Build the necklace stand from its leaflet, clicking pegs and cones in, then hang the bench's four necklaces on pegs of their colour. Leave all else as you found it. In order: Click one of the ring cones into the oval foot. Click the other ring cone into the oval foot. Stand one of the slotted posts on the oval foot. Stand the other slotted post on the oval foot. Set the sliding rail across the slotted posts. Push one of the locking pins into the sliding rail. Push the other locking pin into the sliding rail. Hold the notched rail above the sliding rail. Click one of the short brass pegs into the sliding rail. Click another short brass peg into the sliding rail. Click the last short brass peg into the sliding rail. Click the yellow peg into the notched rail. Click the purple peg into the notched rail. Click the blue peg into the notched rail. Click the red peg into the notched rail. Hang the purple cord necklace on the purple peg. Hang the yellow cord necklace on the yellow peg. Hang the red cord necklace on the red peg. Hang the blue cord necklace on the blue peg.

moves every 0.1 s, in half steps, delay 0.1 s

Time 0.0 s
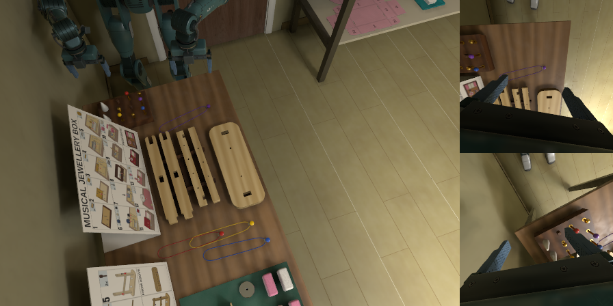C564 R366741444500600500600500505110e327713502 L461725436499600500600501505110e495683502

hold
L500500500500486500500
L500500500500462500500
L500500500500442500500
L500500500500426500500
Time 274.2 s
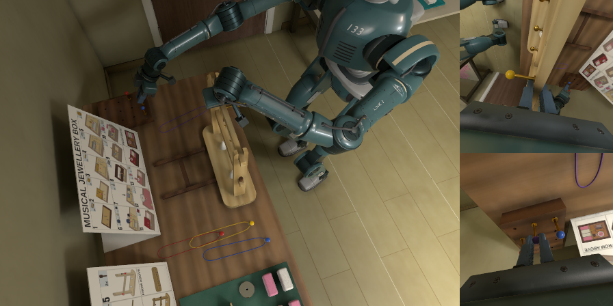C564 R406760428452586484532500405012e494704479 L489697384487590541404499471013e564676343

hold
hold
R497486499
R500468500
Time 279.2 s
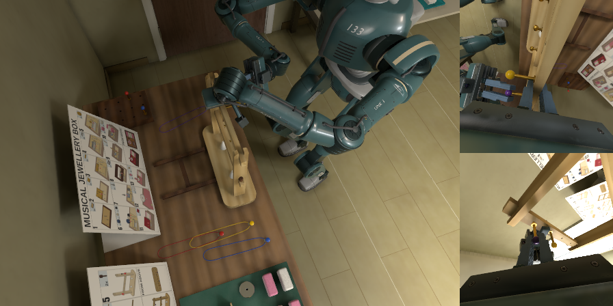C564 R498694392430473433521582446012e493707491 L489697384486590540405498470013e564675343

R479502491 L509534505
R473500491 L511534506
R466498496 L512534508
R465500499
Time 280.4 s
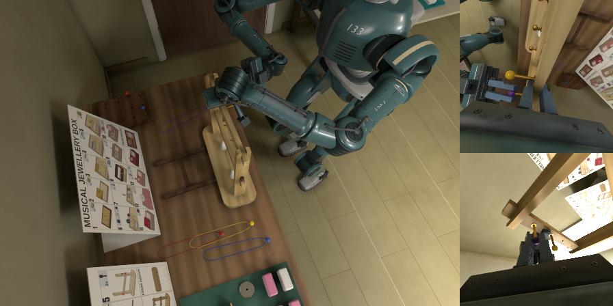C564 R496694392432473432522581446012e492706492 L489697383483590540405497468013e565675342

R481500497 L509534505
R491500499 L503534503
R494500500 L502534499
R493500498500504500514
R493500498
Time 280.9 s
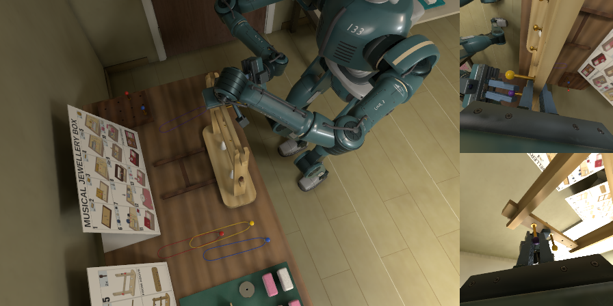C564 R496694392430474433521582446012e493707492 L489697384486590541404498470013e564675342

hold
hold
hold
hold
L497516499
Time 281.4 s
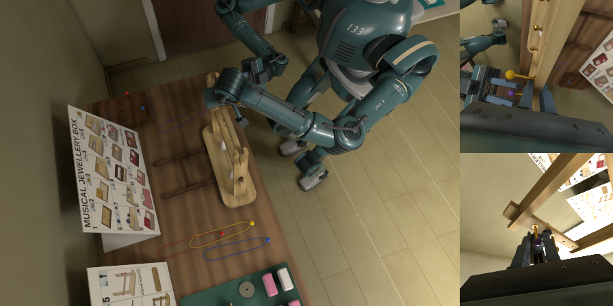C564 R496694392430473434520582446026e493707491 L489697384486590541404499471013e564675342

L497502499499500496522
L500500500
hold
hold
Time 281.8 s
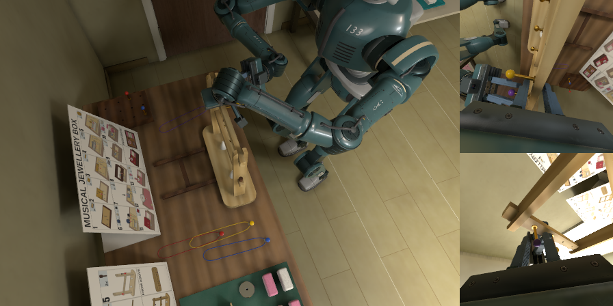C564 R496694392429474434520582446026e493707491 L489697384488590541404500471035e564675343

L499500498
hold
hold
hold
R523502510 L503482492
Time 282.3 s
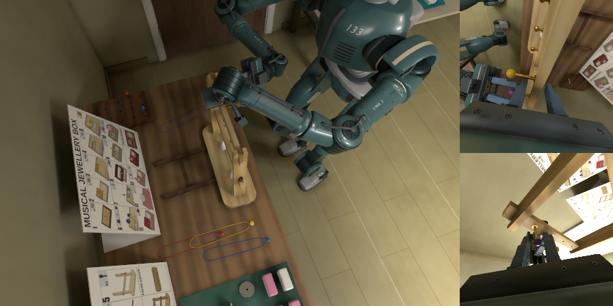C564 R496694392429474434520582446026e493707491 L489697384488591541404500471035e564674343

R539506523 L504464483500500500509
R517516549500502494500e501508530 L508448477
R478526575497506488500e501502566 L508442476498504501500
R451530584496510484500e502500587 L491452471498508501500
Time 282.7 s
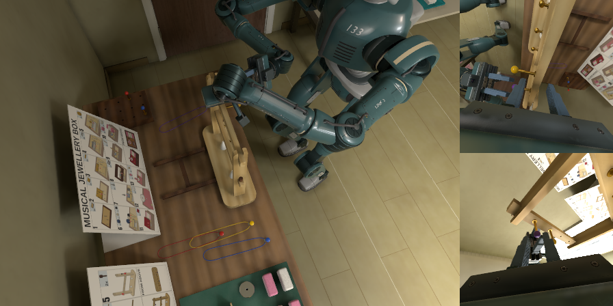C564 R499697399428476435522581445026e493709498 L490688380488591540404500471044e564669344

R439534580494512481500e507498590 L474470467499512503500
R426538568492516475500e509496578 L472488466500512500500
R415538557490518470500e510494563 L479498469500508500500
R408542545490522463500e506494543 L489502483500504500500
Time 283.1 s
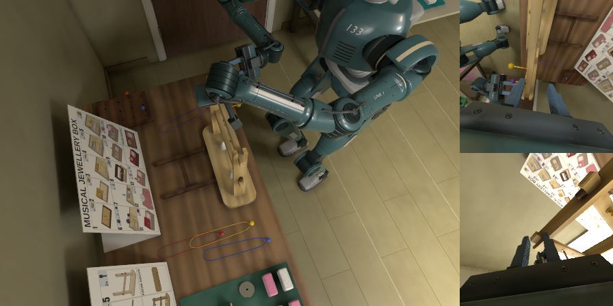C564 R485704416419486444529574439026e495708515 L486682373491591541402500479044e559663351

R406544535490524459500e503494525
R406548533489526457500e503496514 L499500498
R408552534489526455500e503498514
R414556538489526455500e503496514 L500500500
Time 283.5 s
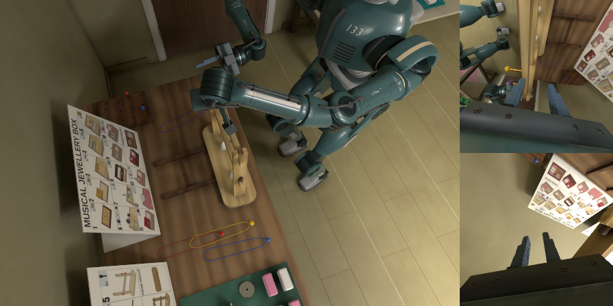C564 R466713423410506458537560429026e496707519 L485683371491591541402499480044e559663352

R417558541489526455500e501494514
R421558544487526456500
R424558547487526456500
R427558548488526453500
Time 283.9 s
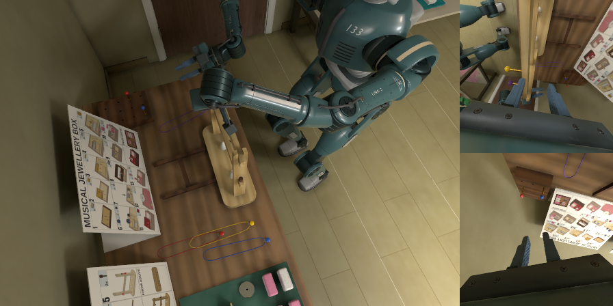C564 R448725431410534474539540417026e496706521 L485683371491591541402499480044e559663352

R426558547488526453500
R425556545488526453500
R426554540488526453500e489490478
R427550533487526451500
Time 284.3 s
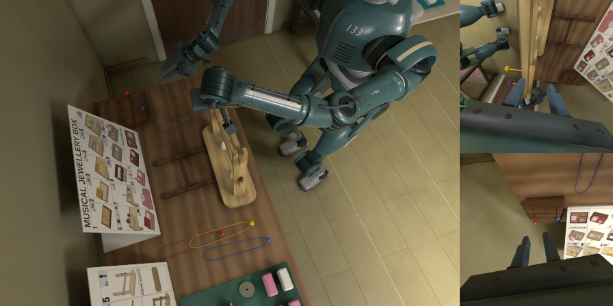C564 R431738442423562487531519407026e496706521 L485683371491591541402499480044e559663352

R430544525488526453500
R443534520490522463500
R460524514492516473500
R480514508497508486500
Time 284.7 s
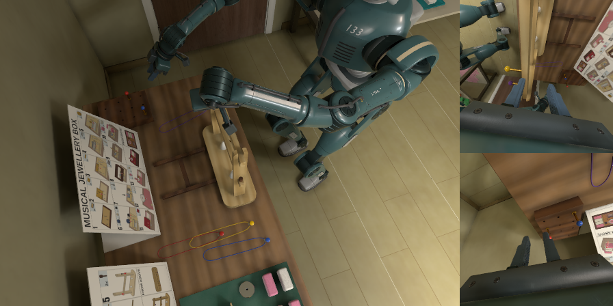C564 R416748448445583493517502401026e493704511 L485683371491591541402499480044e559663352

hold
hold
R500500500500500500500
hold
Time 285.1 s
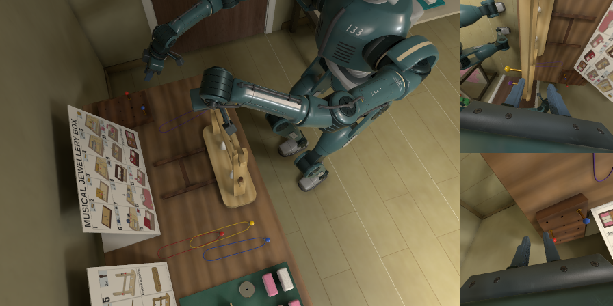C564 R413749449450587493513500401026e492703508 L485683371491591541402499480044e559663352

hold
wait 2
R503498501
hold
hold
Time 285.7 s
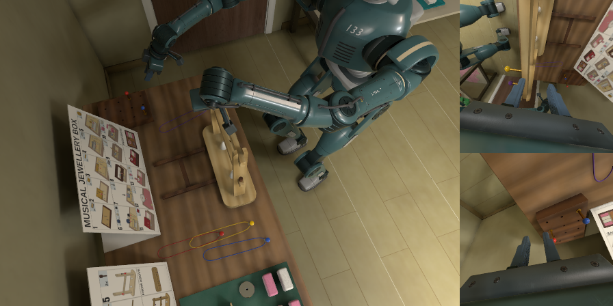C564 R414749449450587493513500401026e492703508 L485683371491591541402499480044e559663352

hold
B501499505
B501495519
B501490537
B502487550
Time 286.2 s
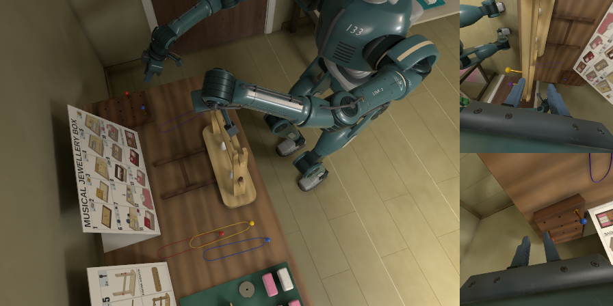C564 R413749443451587491517500401026e488703504 L487683368490591541403499476044e563663351

B503486553
R500500500 B502488545
B501493529
hold
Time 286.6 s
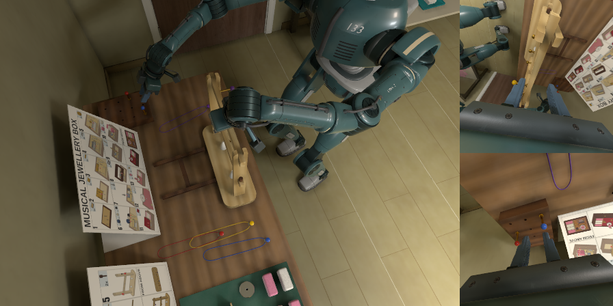C564 R413749420453587485531500405026e479703492 L497683356484591539407499463044e574663351

hold
hold
hold
hold
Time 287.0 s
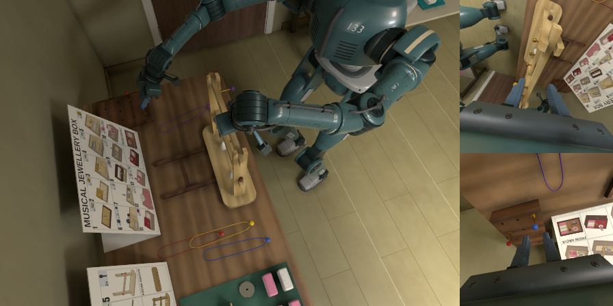C564 R413749419453587484531500405026e479703492 L498683356483591539407499462044e574663350

L506506489500504500500
R503500501 L512512480500508500500
L512514476502508499500
L509512479502506499500
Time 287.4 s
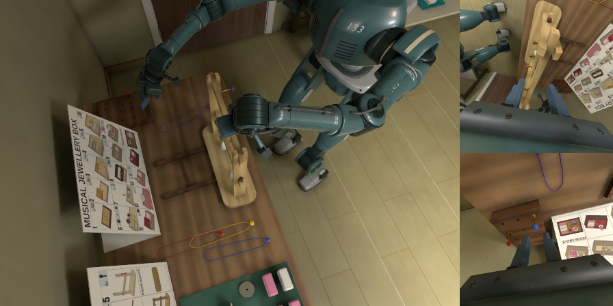C564 R413749419453587484531500405026e479703492 L499684354485591539406499465044e574664350

L506508489
hold
hold
hold
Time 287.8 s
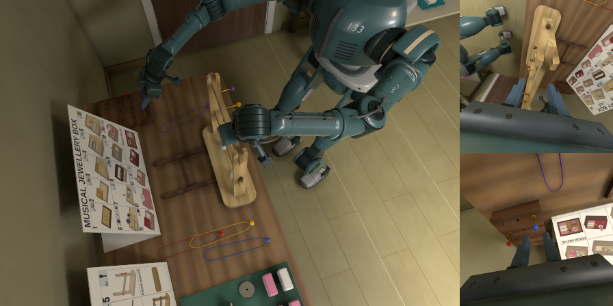C564 R414749419453587484531500405026e479703492 L500686351486590540405500467044e575664349

R496518500 L494516507497504499500
R491534499 L488530513497508499500
R490540497 L487538516
R488534496 L491538516500502500500
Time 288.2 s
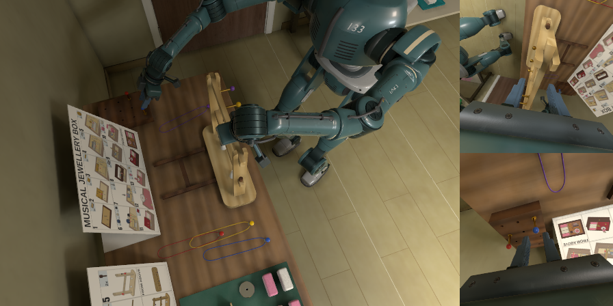C564 R413753419453587484531500405026e479705491 L499689352488591540405500470044e573666350

R487528494 L497536514
R488524496 L496530512
R493514498 L497516508
R497504499 L499504503
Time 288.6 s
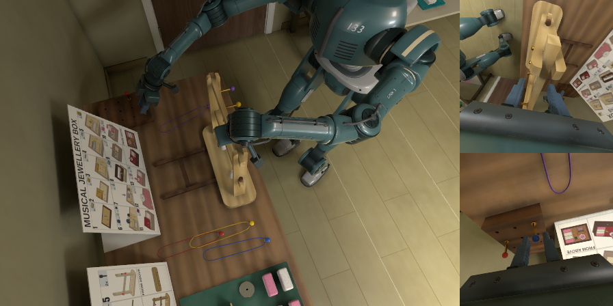C564 R410759418453587484532500405026e480707487 L498697355488591540404500471044e574671348

hold
R500500500
R500500500500500500474 L500500500500500500460
L500500500500500500460
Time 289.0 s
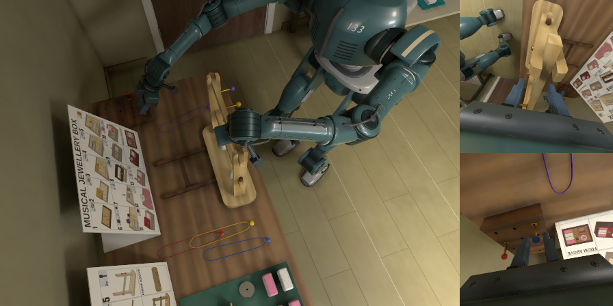C564 R410760418453587484532500405026e481707487 L498697356488591540404500471044e574672348

L500500500500500500461
hold
hold
hold
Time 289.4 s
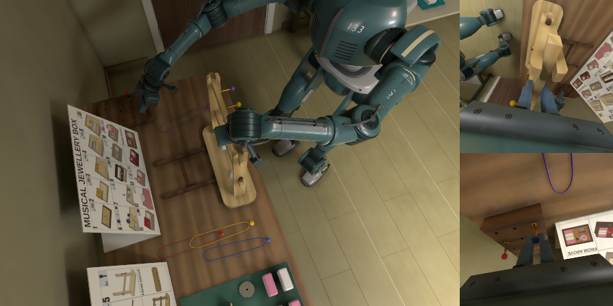C564 R410760418453587484532500405013e481707487 L498697356488591540404500471014e574672348

R500500500 L500502500
L500508500
L500516500
L500526500
L499532498
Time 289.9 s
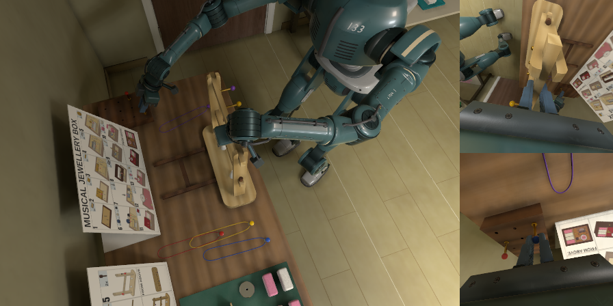C564 R410760418453587484532500405012e481707487 L498697356487591540404499471013e574672348

L499534498
hold
hold
L497534497
hold
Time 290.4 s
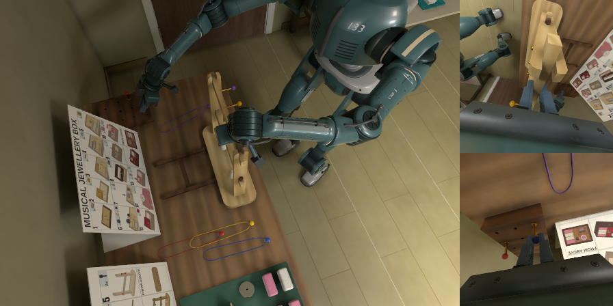C564 R410760418452587484532500405012e481707487 L498697356487591540404499471013e575672348

hold
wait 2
R497504497
hold
R497504497
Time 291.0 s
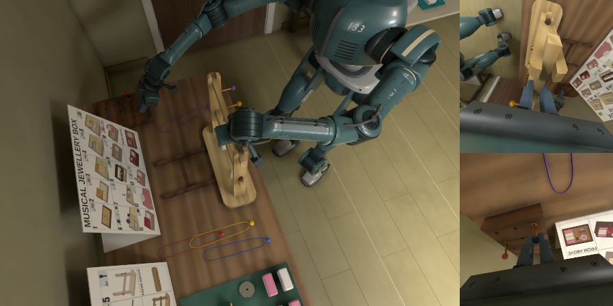C564 R410760418453587484532500405012e481707487 L498697356487591540404499471013e574672348

hold
hold
R499482498
R501460497500498500500
R510438492498492505500
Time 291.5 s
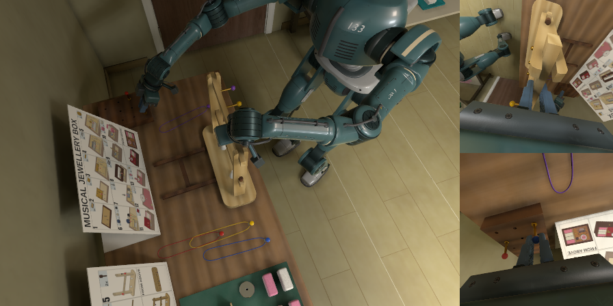C564 R410758418452587484532500405012e480707487 L498697356487591540404499471013e574672348

R522426485494486511500
R532414479491480514500e491478549
R541406473490476517500e493476548
R545404472488474520500e496478545
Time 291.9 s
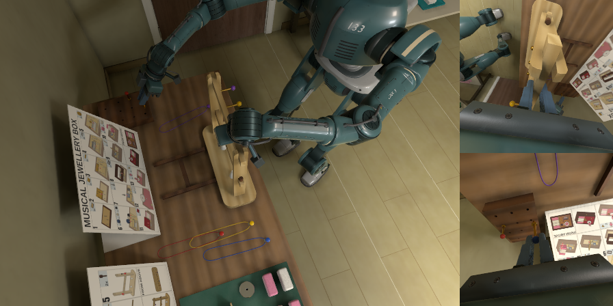C564 R416739415447581473543498410012e478701497 L498697356487591540404499471013e574672348

R547404473488474520500
R550406474488474520500
R554408472489474522500
R558410473492476523500
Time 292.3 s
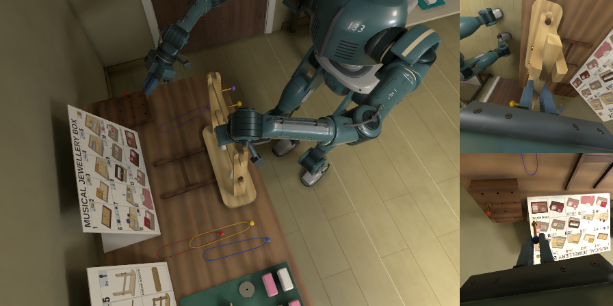C564 R426720410443570458558498419012e478698503 L498697356487591540404499471013e574672348

R562414473494476524500
R567418473495476526500
R569422473493478526500e497480510
R574426471494478528500e496478501
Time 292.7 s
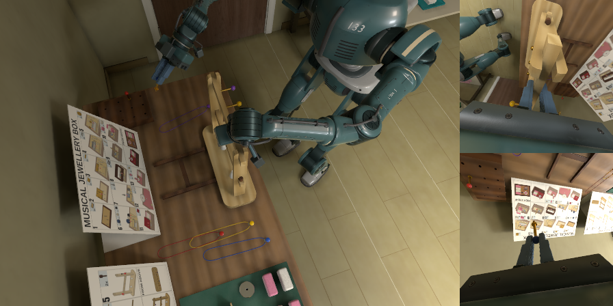C564 R442698404440554441573507432012e478693507 L498697356487591540404499471013e574672348

R580432468497476529500
R586438466497476531500
R589446465495478532500
R593454463496478534500
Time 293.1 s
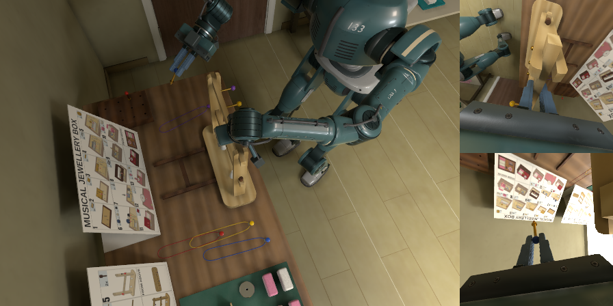C564 R458684399440540431580521443012e477691505 L498697356487591540404499471013e574672348

R597462462496478534500
R598474459496480534500e498492451
R599484457496484534500
R598498455497486536500
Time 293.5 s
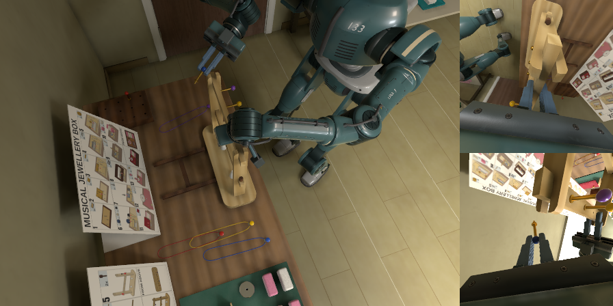C564 R480675391444522420580540455012e476690497 L498697356487591540404499471013e574672348

R597510451498488538500
R589524448500494537500e514514411
R582538446500502539500e523512401
R566552444500512543500
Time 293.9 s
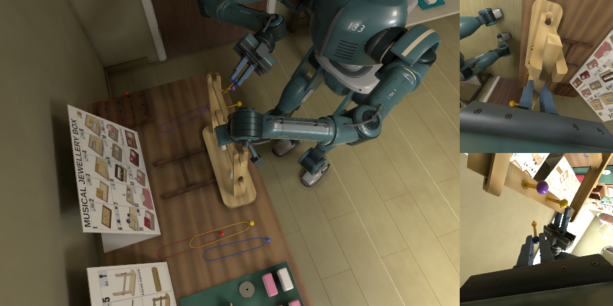C564 R502676382447506416569560460012e478692479 L498697356487591540404499471013e574672348

R551560445499522546500
R538564449498530548500
R525560454495534547500
R497540465496524534500
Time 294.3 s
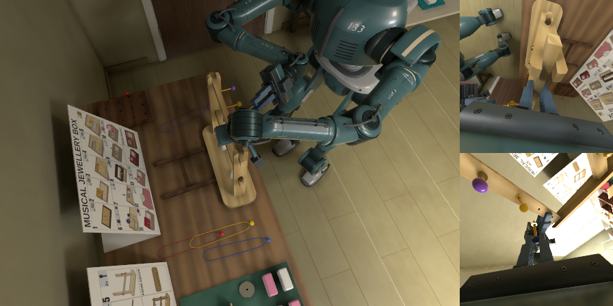C564 R515690369435481427533580450012e491699451 L498697356487591540404499471013e574672348

R475520475498512516500e508500488
R473508487
hold
hold
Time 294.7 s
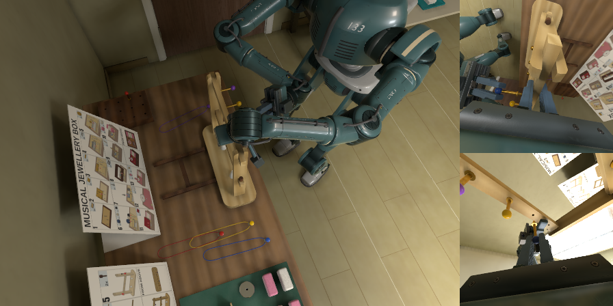C564 R512694365431471433518582446012e493699450 L498697356487591540404499471013e574672348

hold
R487504494502504499500
R477504492504506500500
R477504492
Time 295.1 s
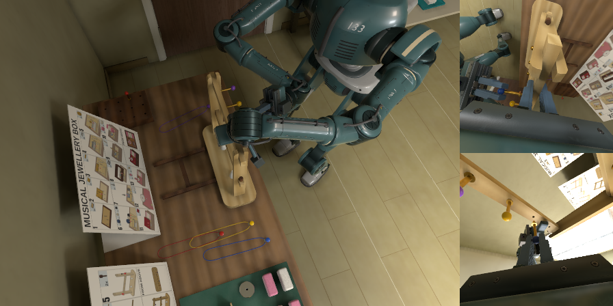C564 R511694365430472434517582446012e493699450 L498697356487591540404499471013e574672348

R480504493500502500500
R482504492
R484502491
hold
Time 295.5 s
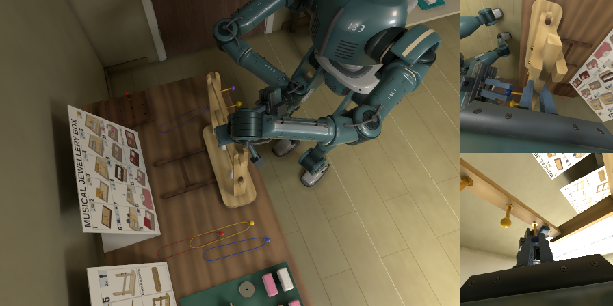C564 R508694364429472435516583446012e492699451 L498697356486591540404499471013e574672348

hold
hold
R490504496 L503534501
R486502497
R483502494 L504534500
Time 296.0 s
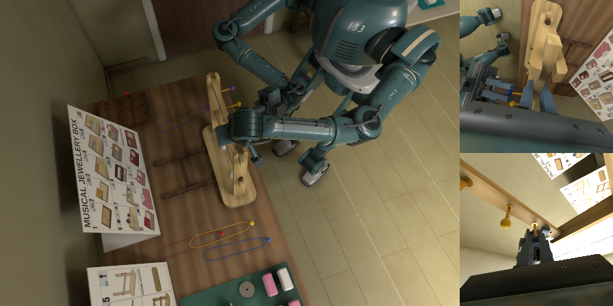C564 R507694364430472435516583446012e492699451 L498697356486591539405498470013e575672348

R479502491 L507534502
R473500491
R470498495 L508534503
R469500497
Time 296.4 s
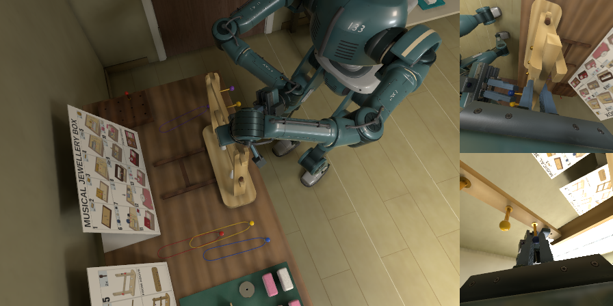C564 R506694363431472434517583447012e491699452 L498697356484591539405497469013e576673347

R469502497
R470506495 L512536502
R470506490e496492501
R470502490
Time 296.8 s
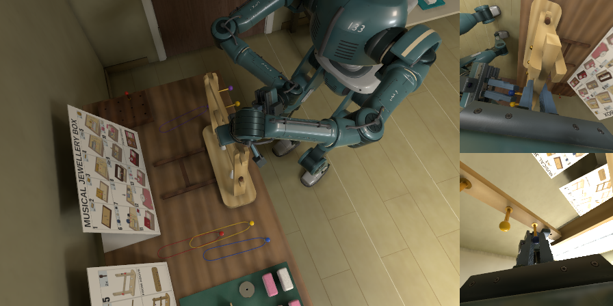C564 R506694364431471434517583446012e491698452 L498697356484591539405497468014e576673346

hold
R469500493
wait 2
R480502497 L505534502
R490502502 L501534502
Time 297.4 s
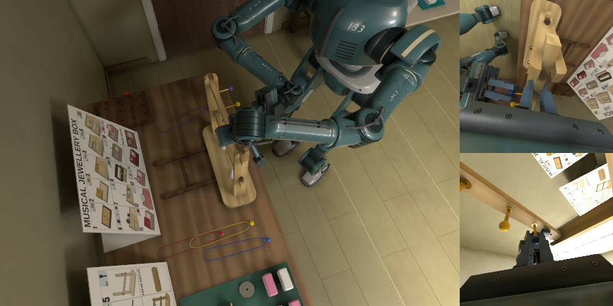C564 R506694363431471433518583446012e491698452 L498697356484591539405497468013e576673346

R496504500 L500534500
R497504499502502499514
hold
hold
